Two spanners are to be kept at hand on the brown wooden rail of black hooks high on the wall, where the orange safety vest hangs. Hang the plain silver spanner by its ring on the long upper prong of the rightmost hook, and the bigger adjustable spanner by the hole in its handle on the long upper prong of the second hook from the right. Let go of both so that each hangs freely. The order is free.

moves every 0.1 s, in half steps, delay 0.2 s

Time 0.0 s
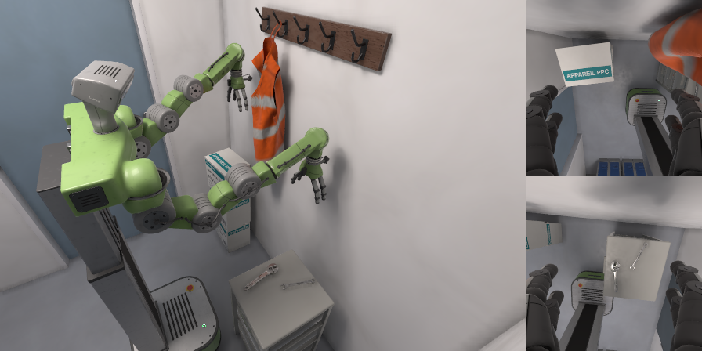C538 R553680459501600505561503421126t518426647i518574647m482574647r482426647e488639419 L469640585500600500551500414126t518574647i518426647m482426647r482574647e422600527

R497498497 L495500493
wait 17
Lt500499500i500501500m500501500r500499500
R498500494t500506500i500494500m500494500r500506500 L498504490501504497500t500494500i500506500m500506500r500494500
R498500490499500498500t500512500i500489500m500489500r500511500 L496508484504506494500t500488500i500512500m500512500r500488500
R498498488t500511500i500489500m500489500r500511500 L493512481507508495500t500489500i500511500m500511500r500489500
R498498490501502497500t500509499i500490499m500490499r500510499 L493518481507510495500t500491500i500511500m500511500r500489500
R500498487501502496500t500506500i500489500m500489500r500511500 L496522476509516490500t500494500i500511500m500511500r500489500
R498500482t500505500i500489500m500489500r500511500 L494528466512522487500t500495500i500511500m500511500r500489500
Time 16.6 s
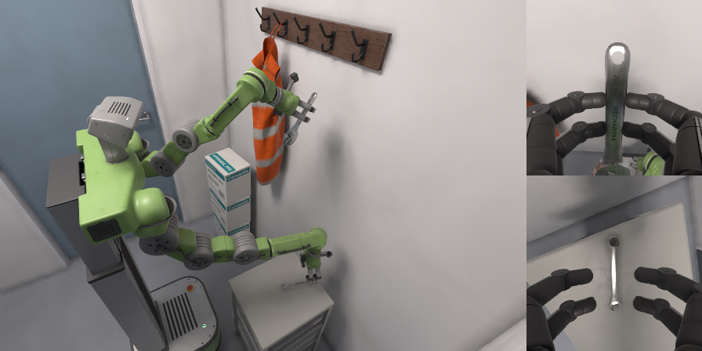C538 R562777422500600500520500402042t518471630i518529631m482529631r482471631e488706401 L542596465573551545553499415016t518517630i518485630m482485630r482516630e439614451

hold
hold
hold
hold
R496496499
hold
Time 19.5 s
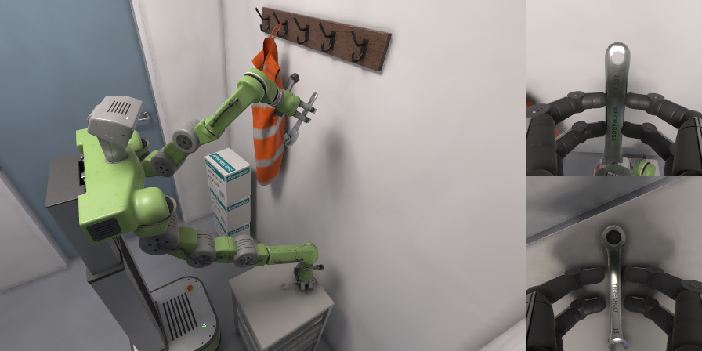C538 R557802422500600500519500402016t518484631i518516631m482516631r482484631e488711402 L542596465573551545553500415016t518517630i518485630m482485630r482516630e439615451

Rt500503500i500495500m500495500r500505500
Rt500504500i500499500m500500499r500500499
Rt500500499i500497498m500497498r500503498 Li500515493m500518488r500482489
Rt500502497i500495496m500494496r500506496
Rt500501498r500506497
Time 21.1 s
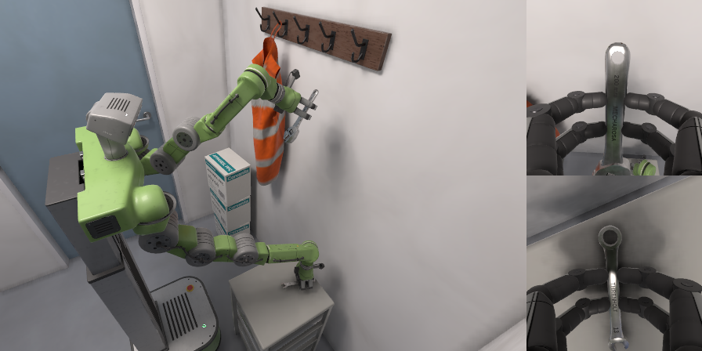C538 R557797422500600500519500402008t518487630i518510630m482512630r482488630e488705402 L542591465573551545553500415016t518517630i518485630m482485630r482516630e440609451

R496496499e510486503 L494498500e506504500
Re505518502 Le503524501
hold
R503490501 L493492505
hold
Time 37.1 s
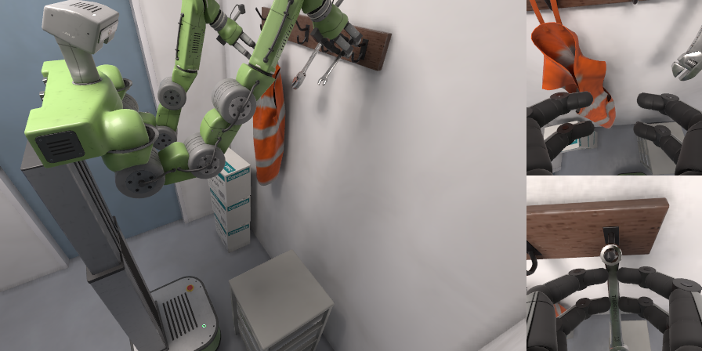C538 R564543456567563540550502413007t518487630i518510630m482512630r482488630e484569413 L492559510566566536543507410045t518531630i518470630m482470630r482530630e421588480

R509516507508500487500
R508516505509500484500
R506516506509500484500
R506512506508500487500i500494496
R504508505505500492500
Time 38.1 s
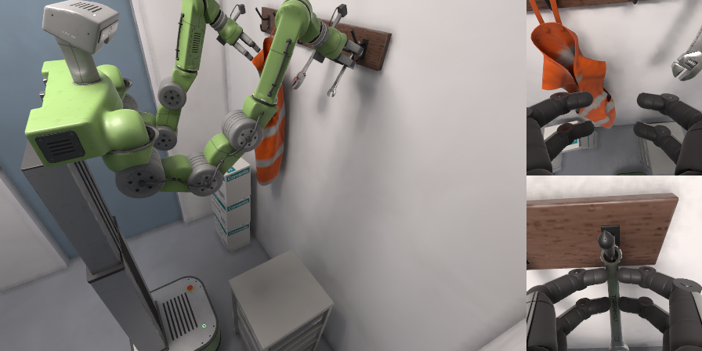C538 R568549459577545546550502414007t518487630i518510630m482512630r482488630e488589414 L492559510566566536543507410045t518531630i518470630m482470630r482530630e421588480

Rt500500501i500499500m500499500r500501500
Rt500499500i500501500m500501500r500499500
Rt500498500i500502500m500502500r500498500
Rt500497500i500503500m500503500r500497500
Rt500495500i500507500m500506500r500495500
Rt500490501i500512500m500511500r500490500
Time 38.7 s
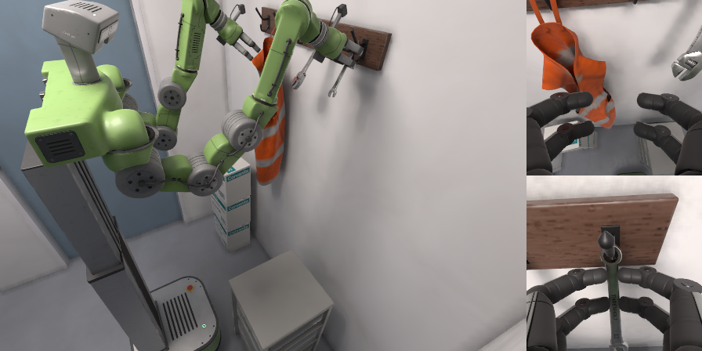C538 R568549459577545546550502414010t518485630i518512630m482513630r482487631e488588414 L492559510566566536543507410045t518531630i518470630m482470630r482530630e421588480

Rt500487500i500516500m500515500r500486500
Rt500488501i500514500m500514500r500486500
hold
hold
hold
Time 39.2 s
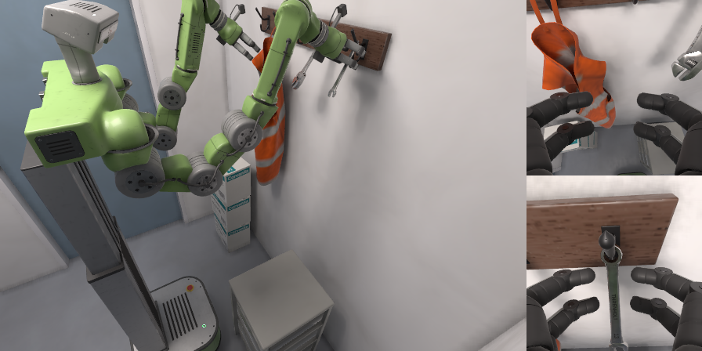C538 R568549459576546546550502414040t518471631i518527630m482528631r482473631e488588414 L492559510566566536543507410045t518531630i518470630m482470630r482530630e421588480

Rt500500499
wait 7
R490494495
R477486489
R463478479
R452474473
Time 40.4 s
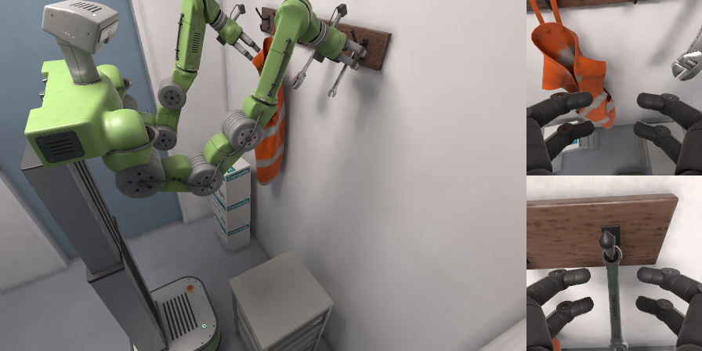C538 R567548458577545546550502414047t518468631i518531630m482532631r482468631e487588414 L492559510566566536543507410045t518531630i518470630m482470630r482530630e421588480

R444476469
R441480466
R436488464
R433496462
R431506461
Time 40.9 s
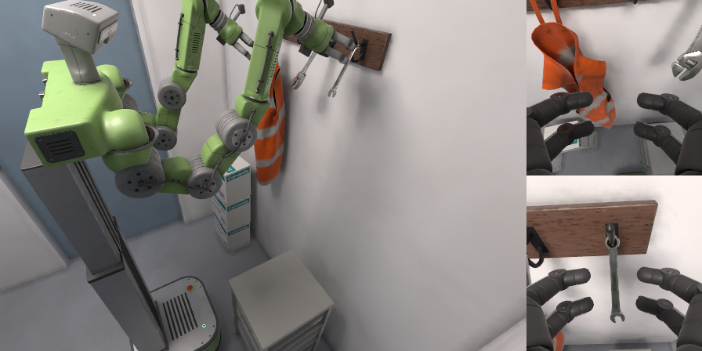C538 R556543451577545546550502414047t518468631i518531630m482532631r482468631e484587411 L492559510566566536543507410045t518531630i518470630m482470630r482530630e421588480

R431514461
R438514465
R454510474
R471506485
R487504494
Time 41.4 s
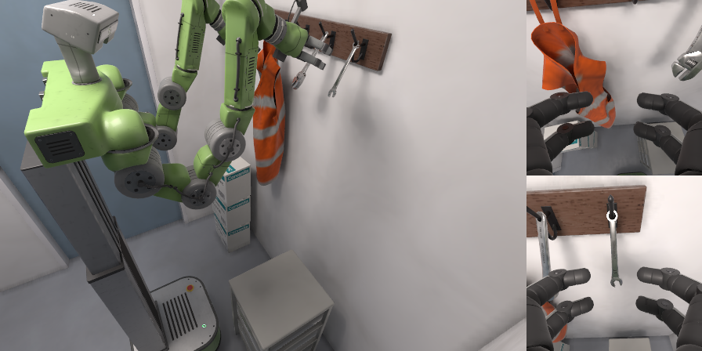C538 R539545441577545546550502414047t518468631i518531630m482532631r482468631e476592406 L492559510566566536543507410045t518531630i518470630m482470630r482530630e421588480

R496500499
hold
hold
hold
hold
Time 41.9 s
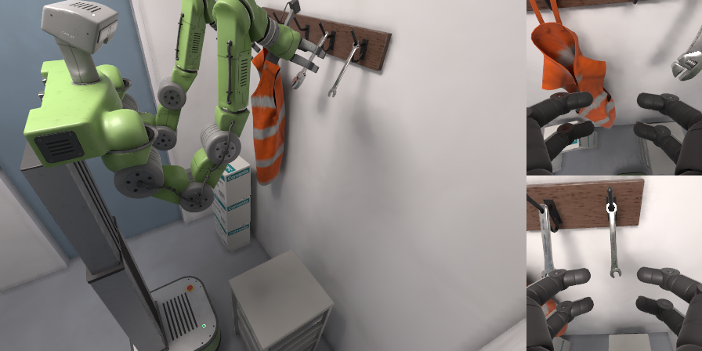C538 R536546440576546545550502414047t518468631i518531630m482532631r482468631e474593405 L492559510565566536543507410045t518531630i518470630m482470630r482530630e421588480

R493498498
hold
hold
hold
hold
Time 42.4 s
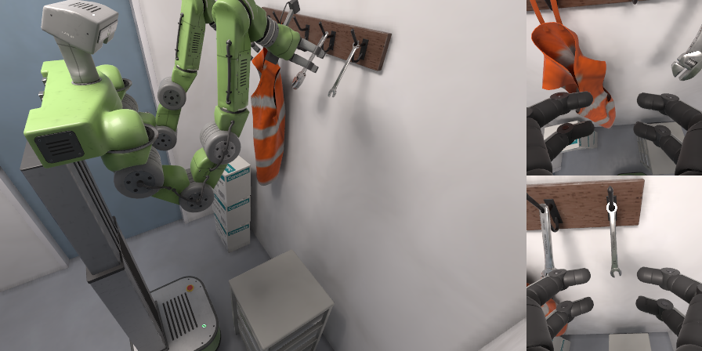C538 R535546439576546546550502414047t518468631i518531630m482532631r482468631e474593405 L492559510566566536543507410045t518531630i518470630m482470630r482530630e421588480

hold
hold
hold
hold
hold
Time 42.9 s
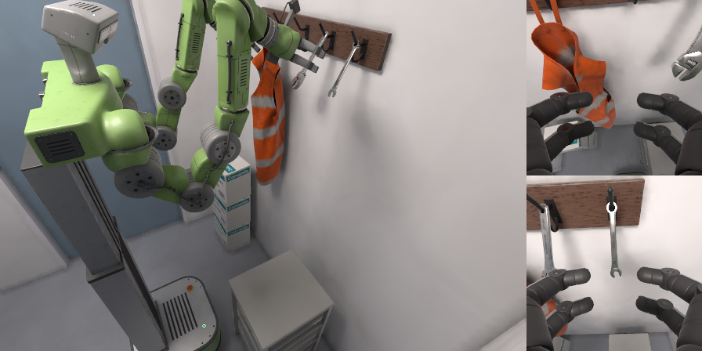C538 R535546439576546546550502414047t518468631i518531630m482532631r482468631e474593405 L492559510566566536543507410045t518531630i518470630m482470630r482530630e421588480

hold
hold
hold
hold
hold
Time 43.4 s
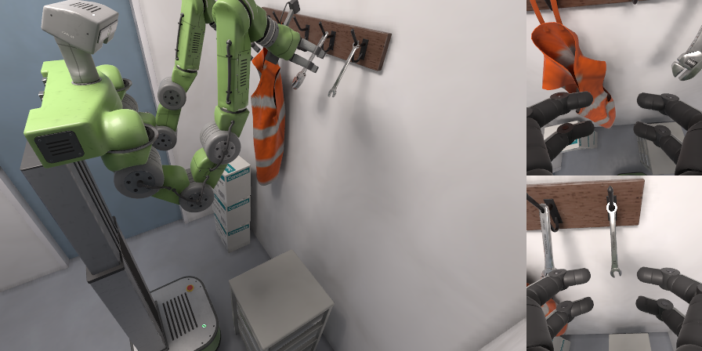C538 R535546439576546546550502414047t518468631i518531630m482532631r482468631e474593405 L492559510566566536543507410045t518531630i518470630m482470630r482530630e421588480

done
